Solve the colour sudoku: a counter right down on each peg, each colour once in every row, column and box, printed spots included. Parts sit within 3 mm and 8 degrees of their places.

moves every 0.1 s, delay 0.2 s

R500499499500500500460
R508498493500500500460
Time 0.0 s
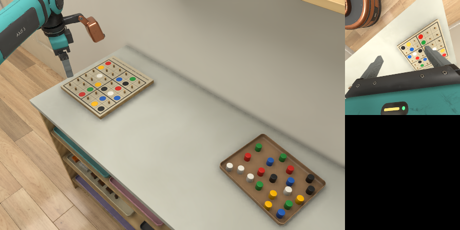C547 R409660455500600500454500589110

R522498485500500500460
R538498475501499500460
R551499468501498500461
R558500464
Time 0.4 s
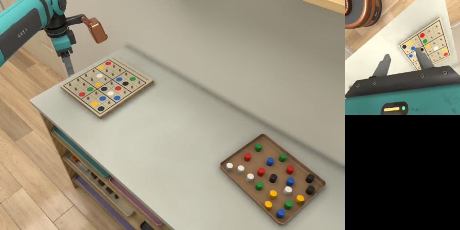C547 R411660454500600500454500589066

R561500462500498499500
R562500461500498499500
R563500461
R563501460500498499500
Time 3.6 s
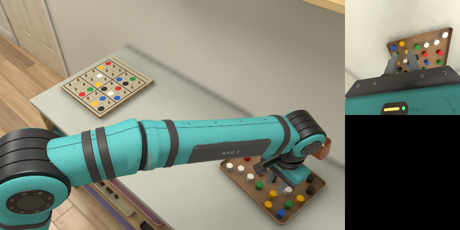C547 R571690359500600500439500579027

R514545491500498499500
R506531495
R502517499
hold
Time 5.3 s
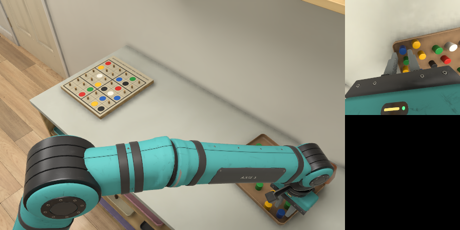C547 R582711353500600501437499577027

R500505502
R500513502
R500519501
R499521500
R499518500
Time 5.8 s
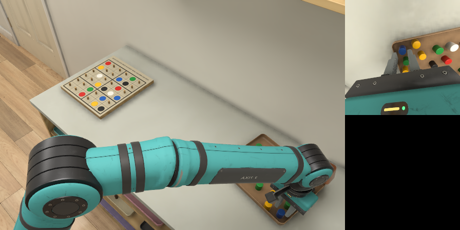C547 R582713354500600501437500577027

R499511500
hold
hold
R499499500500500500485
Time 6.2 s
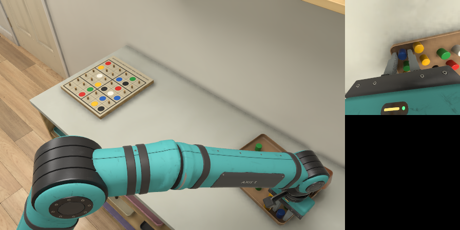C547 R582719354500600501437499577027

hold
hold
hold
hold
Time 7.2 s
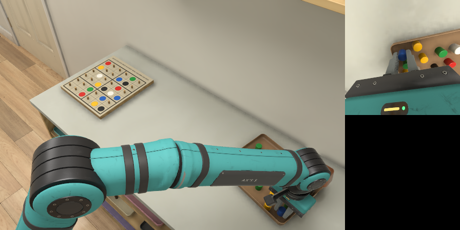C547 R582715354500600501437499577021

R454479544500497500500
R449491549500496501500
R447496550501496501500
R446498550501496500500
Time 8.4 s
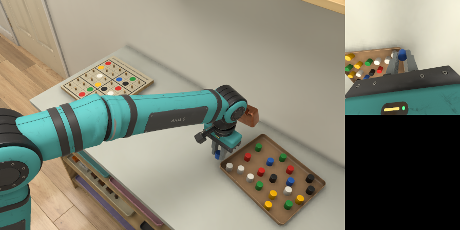C547 R537705397500600499429501570021

R447499551501496501500
R447499550500496501500
R447499550500496500500
R447499550501497500500
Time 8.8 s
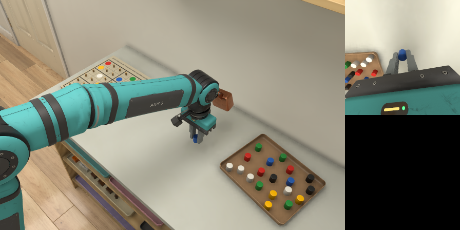C547 R518705415500600500426500567021

R447498550501497500500
R448498550501496501500
R448498550501496501500
R448499550501496501500
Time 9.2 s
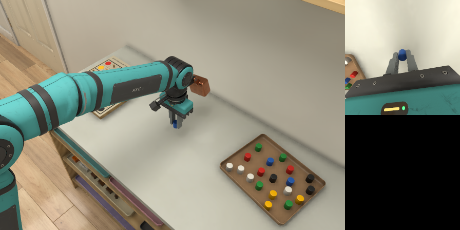C547 R500705432501600499423501564021

R447499550501497500500
R447499550500497500500
R448499550500497500500
R448499550500496501500
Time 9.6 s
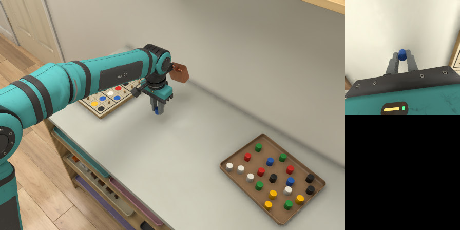C547 R483705449501600500420501560021

R448498549501496501500
R447498550501496501500
R447499550501496500500
R447499550501496500500
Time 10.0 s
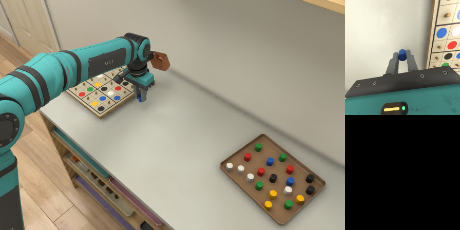C547 R466705465500600499418501557021

R447499550
R448498550501497501500
R448498549500497501500
R447499549500496501500
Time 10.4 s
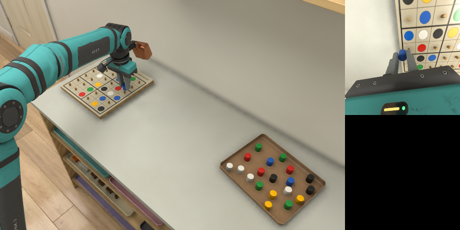C547 R449705482501600500416501554021

R447499549500496500500
R447499550501496500500
R448499549501496500500
R449500548501496501500
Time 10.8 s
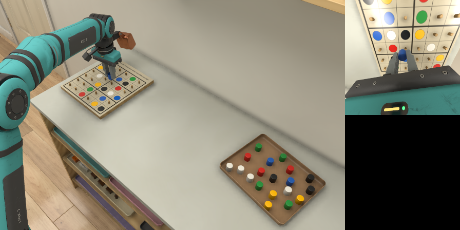C547 R434705496500600499414501550021

R452501545
R460505537500497501500
R469508528
R481506517
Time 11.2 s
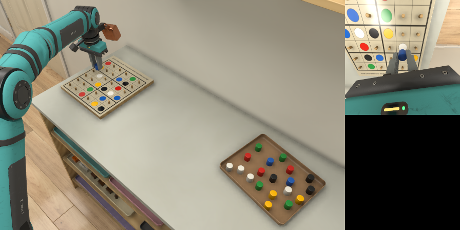C547 R415705514500600500411500546021

hold
hold
R499499499
hold
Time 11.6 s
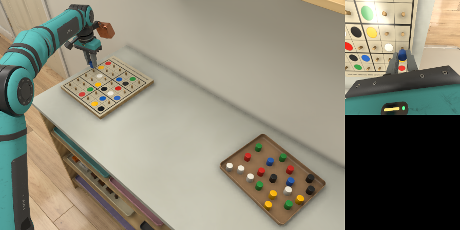C547 R409708520500600500411500545021

hold
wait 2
R500498497
hold
hold
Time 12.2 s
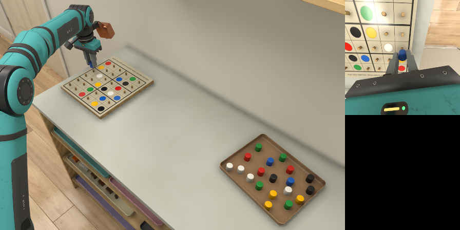C547 R409708520500600500411500545021

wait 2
R500499499
R500502498
R500504498
R500505499
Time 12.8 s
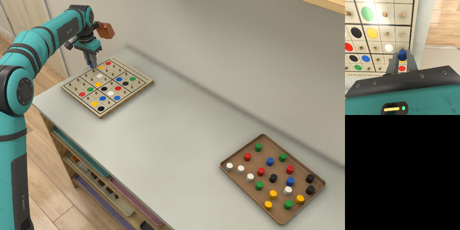C547 R409708520500600500411500545021

R500505499
R500506499
R500506499
R499506499
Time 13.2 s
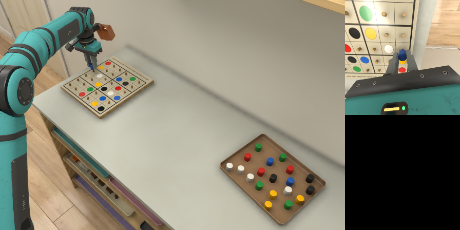C547 R409710519500600500411500545021

R499506499
R499506499
R500507499
R500506499
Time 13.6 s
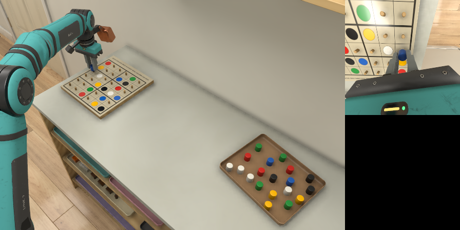C547 R409713519500600500411500545021

R500505498
hold
hold
hold
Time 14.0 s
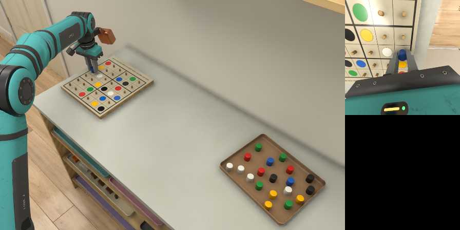C547 R409715519500600500411500545021

R500498499500500500500
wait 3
R500498499500500500510
R500498499500500500509
hold
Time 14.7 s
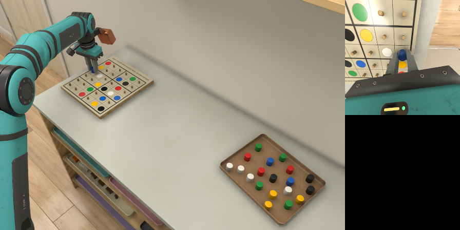C547 R409715520500600500411500545023

hold
R499496499
R500484498500500499500
R505473494
R519469481500499499500
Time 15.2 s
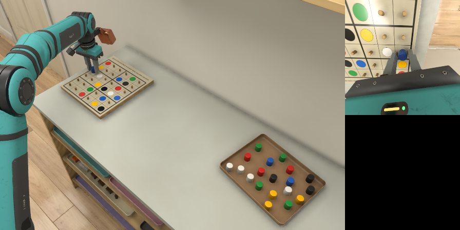C547 R409715520500600500411500545030

R535474468500498500500
R546483457500497500500
R552491453500497500500
R552496451500496500500
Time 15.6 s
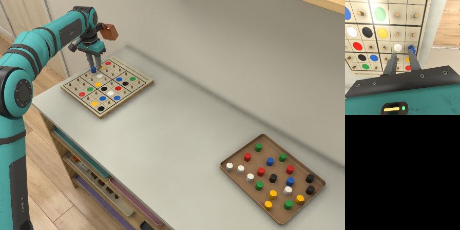C547 R416706513500600500410500544030

R553498451500496500500
R553498451500496500500
R554498451500496500500
R553498451500496499500
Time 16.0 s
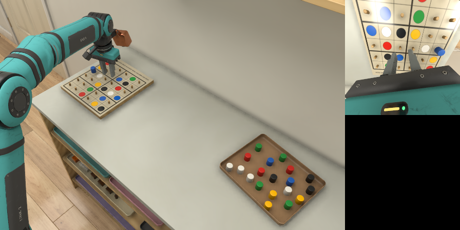C547 R431705500500600500408500540030

R553498451500496499500
R553498451500496499500
R553498450500496500500
R554498450500496500500
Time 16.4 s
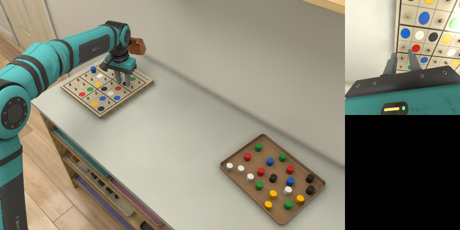C547 R451705482500600500407500536030

R554498451500496499500
R553498451500496499500
R553499451499496499500
R553499451499496500500
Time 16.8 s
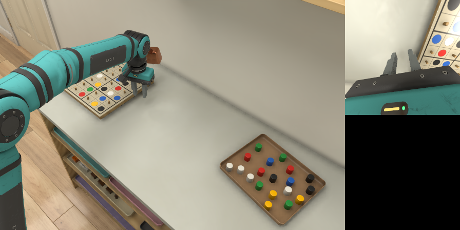C547 R469705467500600501405500531030

R553498451500496500500
R553498451500496499500
R553498451500496499500
R553499451499496499500
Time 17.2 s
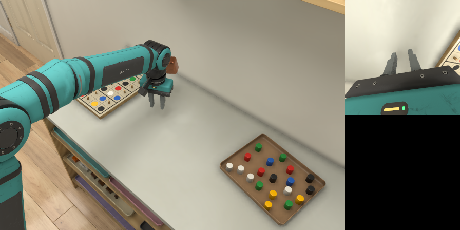C547 R487705451499600501404499527030

R554499451499496500500
R554499451500496500500
R553498451500496499500
R553498451500496499500
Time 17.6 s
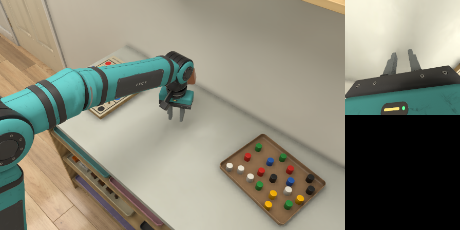C547 R505705435500600500403500522030

R553498451499496499500
R554499451499496500500
R554499451500496500500
R554499451500496499500
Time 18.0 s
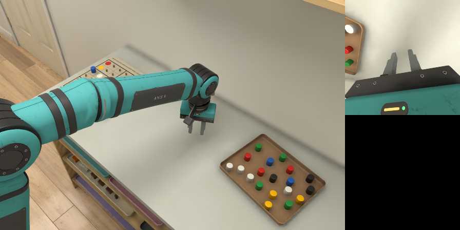C547 R522705420500600500402500518030

R553499450500496499500
R553498450499496499500
R553498451499496499500
R553500451499496500500
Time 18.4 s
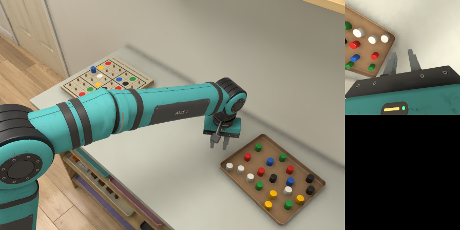C547 R538705406500600501401500514030

R553503452500496500500
R551507454500496500500
R546513458500496499500
R535518467
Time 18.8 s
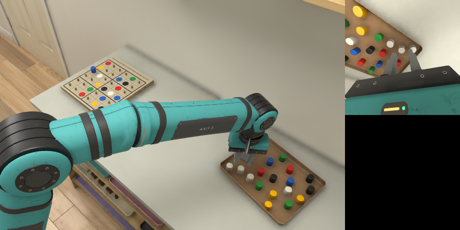C547 R556705390499600500400499509030

R524520477499497499500
R512515488
hold
hold
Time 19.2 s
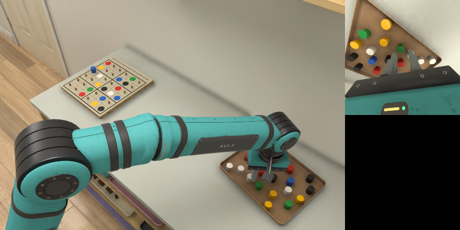C547 R570712378500600500400500505030

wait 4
R499499501
hold
R499499501
hold
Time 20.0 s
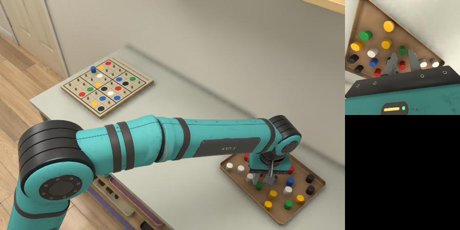C547 R570713377500600500400500504030

hold
R499507500
R499515499
R499518499
R499515499
hold
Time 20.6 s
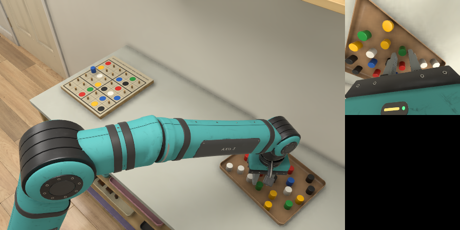C547 R570714377500600500400500504030

R499503500
R499500500
R499499500500500500482
R499499500
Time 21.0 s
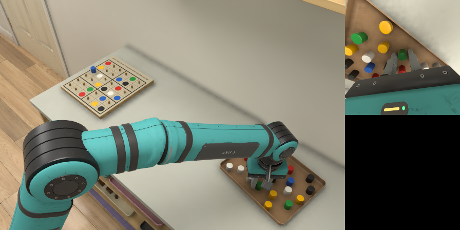C547 R570719377500600500400500504030

hold
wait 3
R499485500
R497471502
R485460511
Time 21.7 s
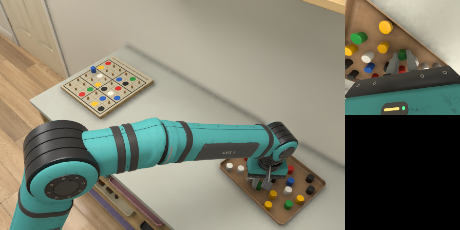C547 R570720377500600500400500504021

R470460522
R457470534
R449481541500499500500
R445492544
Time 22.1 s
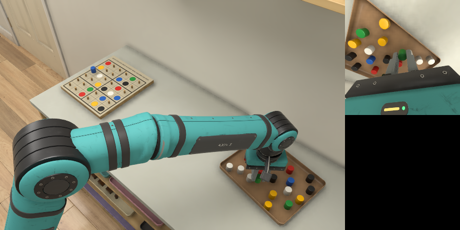C547 R566710380500600500400500504021

R444496545
R443498545501499500500
R443498545
R443499545501499501500
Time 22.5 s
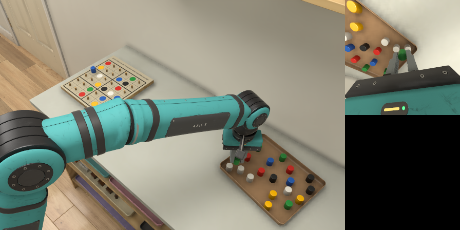C547 R549705394500600499400500503021

R443499545
R443499545501499501500
R443499545
R443499545500499500500
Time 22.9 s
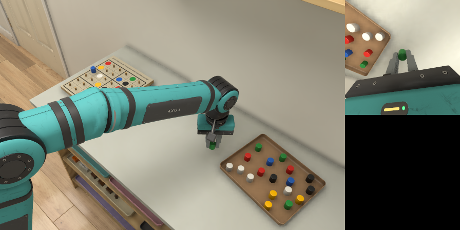C547 R531705409500600500400500502021

R443499545500499500500
R443499545
R443499545501499501500
R443499544501499501500
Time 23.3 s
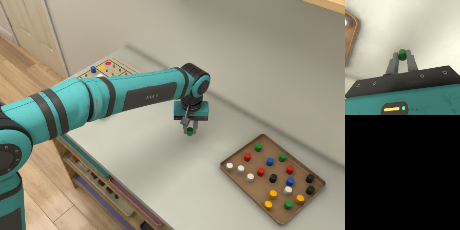C547 R512705424501600499400501501021

R444499544501498501500
R444498544
R444498545
R443498545
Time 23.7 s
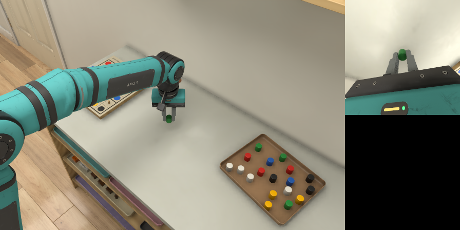C547 R494705439500600500400500500021

R443499545501499500500
R443499545
R443499545
R444498545500499501500
